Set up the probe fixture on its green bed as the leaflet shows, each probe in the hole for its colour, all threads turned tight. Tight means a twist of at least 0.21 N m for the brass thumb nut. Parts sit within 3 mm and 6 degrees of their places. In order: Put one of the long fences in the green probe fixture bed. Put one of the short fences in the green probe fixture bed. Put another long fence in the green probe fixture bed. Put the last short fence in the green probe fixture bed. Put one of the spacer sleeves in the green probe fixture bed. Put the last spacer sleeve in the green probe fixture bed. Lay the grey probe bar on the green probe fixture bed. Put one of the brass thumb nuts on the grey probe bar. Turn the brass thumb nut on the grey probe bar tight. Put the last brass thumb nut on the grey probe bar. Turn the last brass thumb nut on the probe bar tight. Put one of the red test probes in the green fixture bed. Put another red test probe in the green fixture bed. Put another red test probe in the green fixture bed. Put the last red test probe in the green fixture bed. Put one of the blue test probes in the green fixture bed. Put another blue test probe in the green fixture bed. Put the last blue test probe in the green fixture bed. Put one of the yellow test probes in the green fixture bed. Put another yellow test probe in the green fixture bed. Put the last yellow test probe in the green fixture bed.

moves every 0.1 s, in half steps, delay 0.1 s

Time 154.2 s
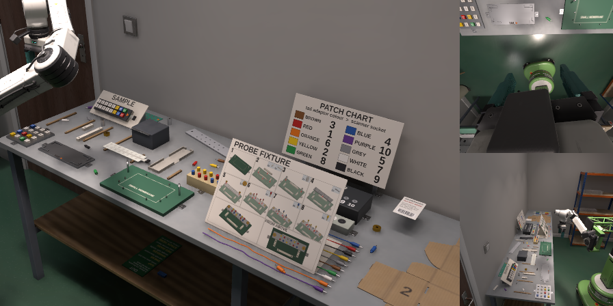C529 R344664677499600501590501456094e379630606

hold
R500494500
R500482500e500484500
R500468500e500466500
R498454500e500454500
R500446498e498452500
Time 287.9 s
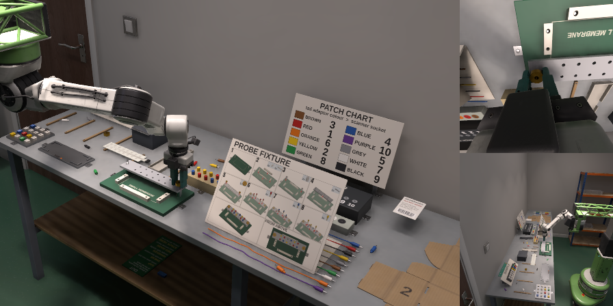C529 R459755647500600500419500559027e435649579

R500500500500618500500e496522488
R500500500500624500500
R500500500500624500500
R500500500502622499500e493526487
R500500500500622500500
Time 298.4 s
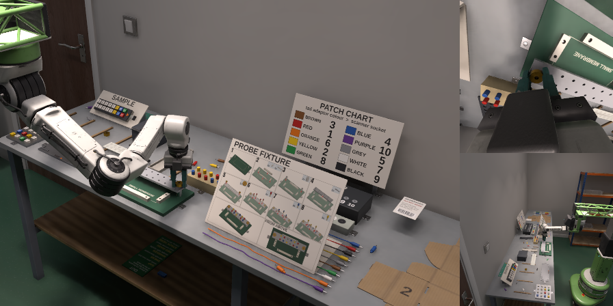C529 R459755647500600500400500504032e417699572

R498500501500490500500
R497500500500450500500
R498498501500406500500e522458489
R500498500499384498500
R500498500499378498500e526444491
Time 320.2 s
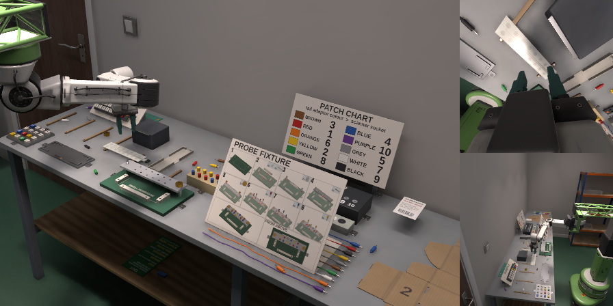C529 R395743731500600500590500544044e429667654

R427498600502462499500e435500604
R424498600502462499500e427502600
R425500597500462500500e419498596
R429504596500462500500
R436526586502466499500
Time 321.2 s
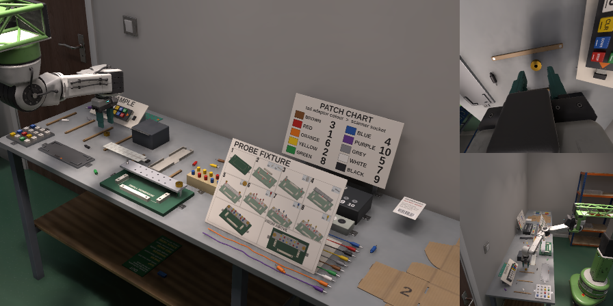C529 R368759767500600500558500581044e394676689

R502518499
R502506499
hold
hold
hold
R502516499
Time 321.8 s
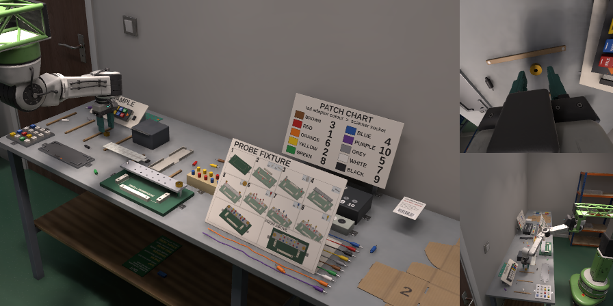C529 R369762767500600500558500581044e394677689

R500532497
R500536497
R499524498
R500514500
R500504500
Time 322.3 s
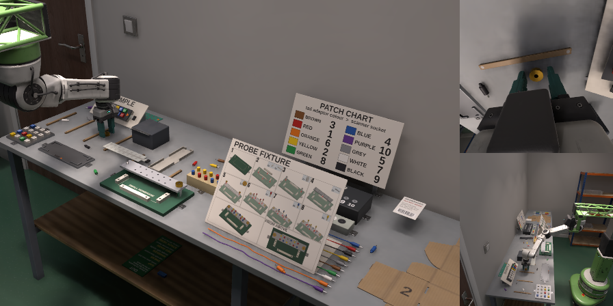C529 R369769767500600500558500581044e391681689

hold
hold
hold
hold
R500498500500500500472
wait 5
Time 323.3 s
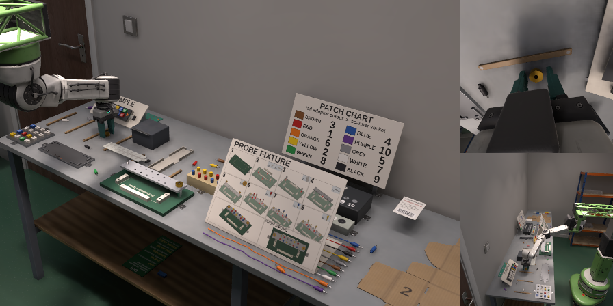C529 R369769767500600500558500581032e391681689

hold
hold
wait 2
R500474500
R500442500e523466498
R502410499e533446498
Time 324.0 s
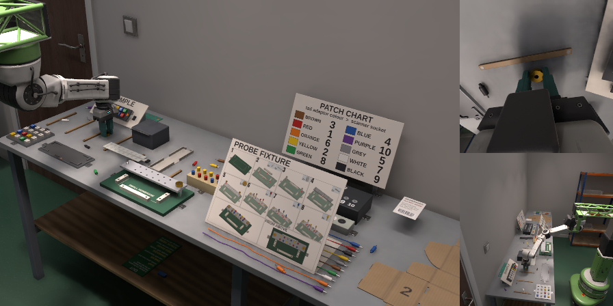C529 R369765767500600500558500581027e394678688

R503396490498496501500e540442491
R516404464498474501500e560446474
R528426433500452500500e583452447
R542462408500434500500e591468429
R547486394498424501500e587480419
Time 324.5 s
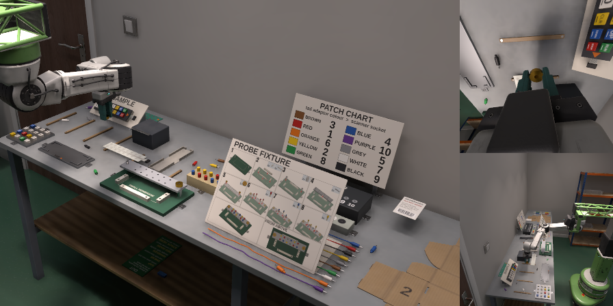C529 R374742755500600501531499595027e412665679

R550500389497420500500e581482411
R551502386499418498500e573482410
R550502389499418498500e565480409
R549502388498418501500e558480403
R550500389498418501500e551470404
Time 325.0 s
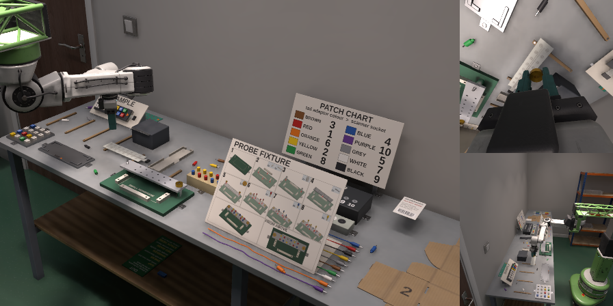C529 R386742729501600501466499594027e430660654

R550500389498420501500
R549500390499420498500
R549500390499420498500
R548500393498420501500
R544502401498426501500e515456408
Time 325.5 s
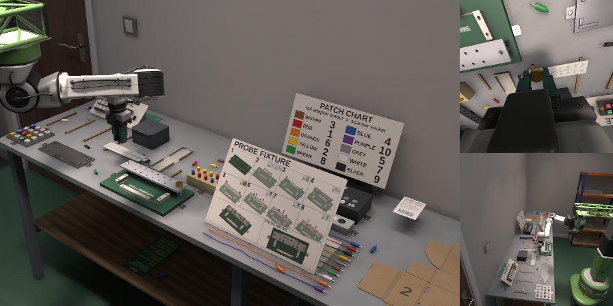C529 R400743700500600501412500547027e440651627

R534518424500444500500
R522532449500462500500
R511536475500480500500
R504530492
R500518500
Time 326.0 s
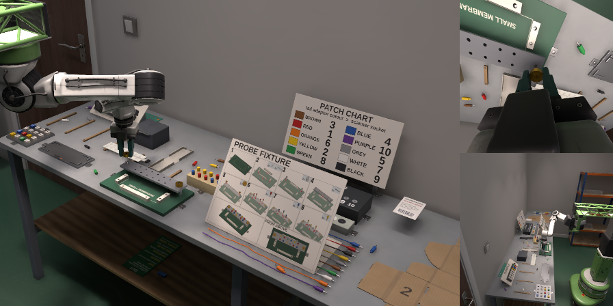C529 R406749685500600500401500510027e441651616

hold
hold
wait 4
R500508503
R499516506
R501520504
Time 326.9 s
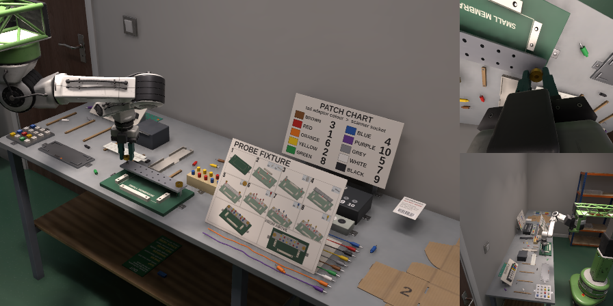C529 R406752685500600500401500510027e441653617

R501518502
hold
hold
R500502500500546500500
R500502500500592500500
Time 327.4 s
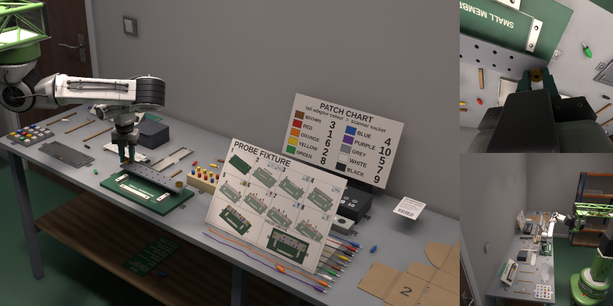C529 R407754685500600500401500513026e441656617

R500502500500612500500
R500502500500614500500
R498502501500616500500
R498502501500616500500
R498502501501616502500
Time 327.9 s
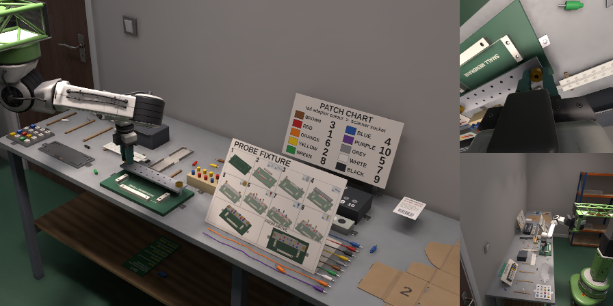C529 R407754685500600500459500591026e439670610

R498502501501616502500e486554481
R500502503501616502500
R500502503501616502500
R500502503501616502500
R500502503501616502500
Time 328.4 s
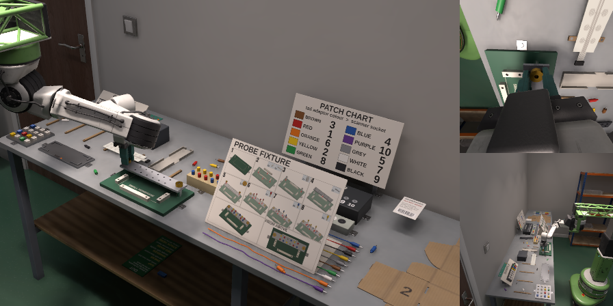C529 R407754685500600500566500575026e435685604

R500502503502616499500
R500502503502616499500
R501502504503616500500e466560490
R501500504503614500500
R501500504503614500500
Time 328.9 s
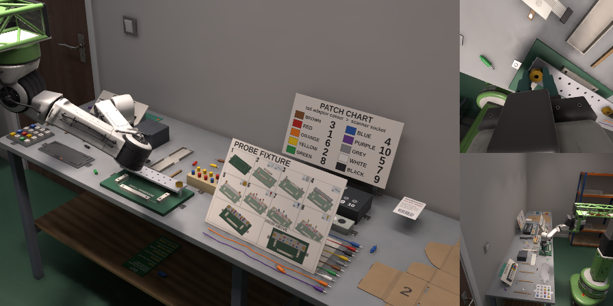C529 R406754685500600499600500492026e426701602

R501500504503616500500e459558498
R501500504502618499500e476534500
R501500504502616499500e493510500
R502500503503616500500e504494499
R502500503502616499500e506492498
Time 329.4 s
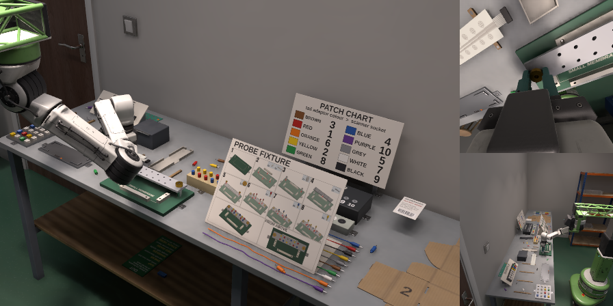C529 R406754685500600499544499410026e421708602

R502500503502616499500e500500500
R502500503502616499500e494506499
R502500503502616499500e478528501
R502500503502608499500
R502500503502570499500
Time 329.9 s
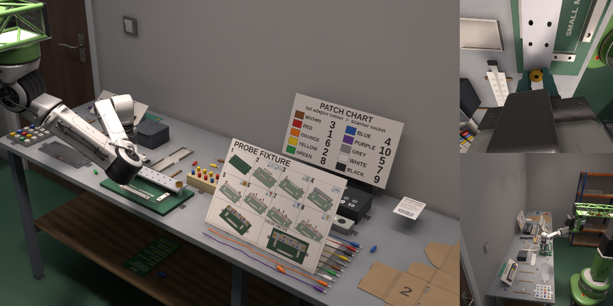C529 R406755685500600499445499416026e417713602

R501500502502528499500
hold
hold
R501500502502500499510
R501500502502500499507
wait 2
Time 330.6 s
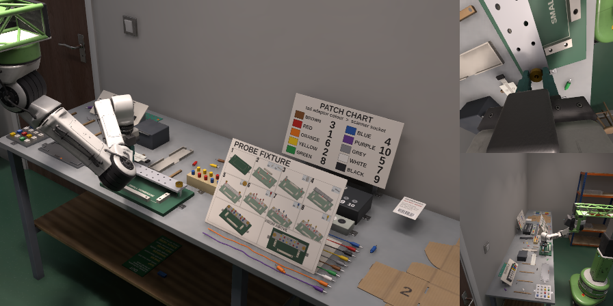C529 R406755685500600500429499430026e415715602

hold
hold
R502498499500492500500
R500500500500452500500e528468494
R500500500500406500500
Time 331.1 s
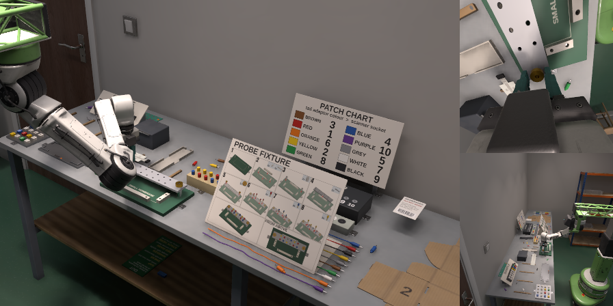C529 R406755686500600500447500415033e418713602

R499498498500384500500e552432497
R500498497500380500500
R500500497500378500500
R500500500500378500500e540432508
R500500500500378500500
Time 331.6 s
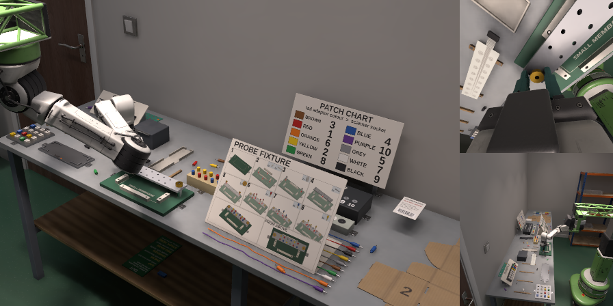C529 R406755685500600500542500409033e430695603

R500498500500378500500
R499498498500380500500e529434516
R500498500500380500500
R500500500500378500500
R502500499500378500500
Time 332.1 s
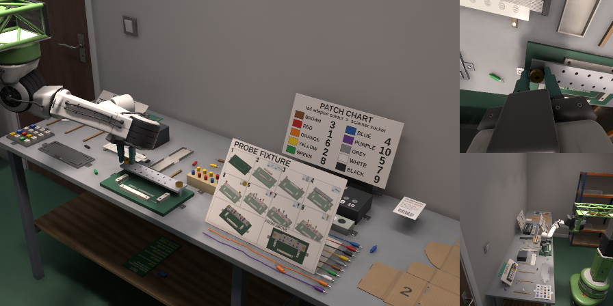C529 R406755685500600500600500497033e437678607

R500498500500378500500e518438524
R500498500500380500500
R500498500500380500500
R500500500500378500500e508442529
R498500501500378500500
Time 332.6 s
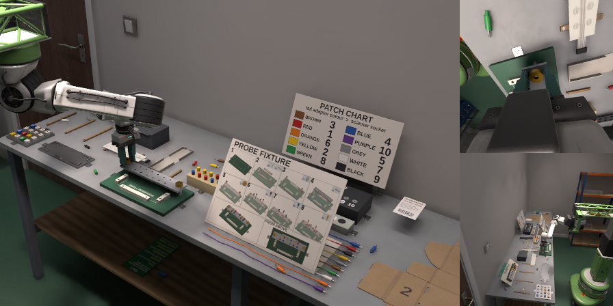C529 R406755685500600500547500588033e441663613

R500500500502378499500
R500498500500380500500
R500498500500380500500e500442534
R500500500500378500500
R500500500500378500500
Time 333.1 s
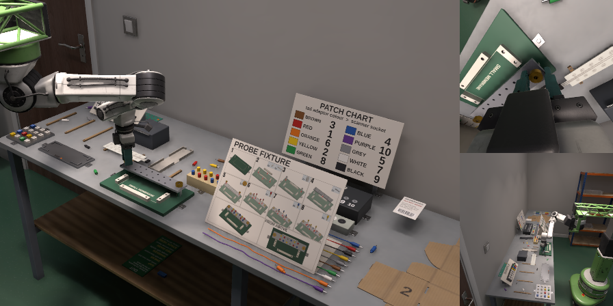C529 R407755685500600500434500575033e441649622

R500498500500378500500
R500498500502378499500e490450534
R499500498500380500500
R499500498500388500500
R500498500500428500500
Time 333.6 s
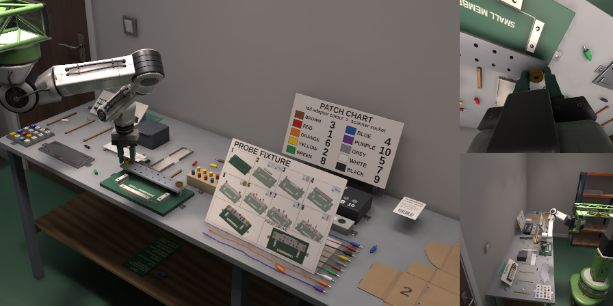C529 R407755685500600500402500480033e438636632

R500498500500472500500
hold
hold
R500500500500500500467
hold
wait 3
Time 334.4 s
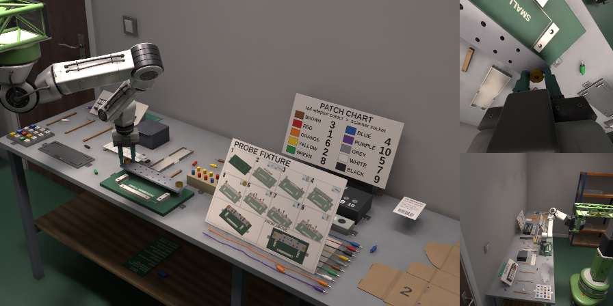C529 R407755685500600500403500475031e437635633

hold
R500498500500508500500
R500498500500548500500e510528476
R500498500500592500500
R500498500500614500500
